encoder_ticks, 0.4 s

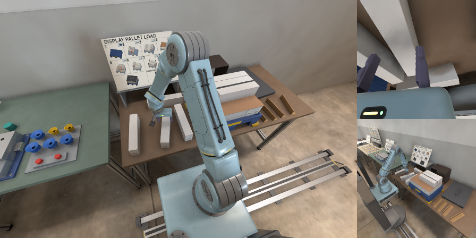R joints -4 42 16 114 -32 32 46, 507 134 117, 0 0 -100, 28 96 0, 65. Torso joints 532. Base. Camera 11 164 771, 57 -17 -80, -29 -96 0
1998,2524,2233,3346,1689,2408,2573,65,532,0,0,2048

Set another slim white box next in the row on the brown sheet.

1982,2562,2209,3345,1687,2361,2597,65,532,0,0,2048
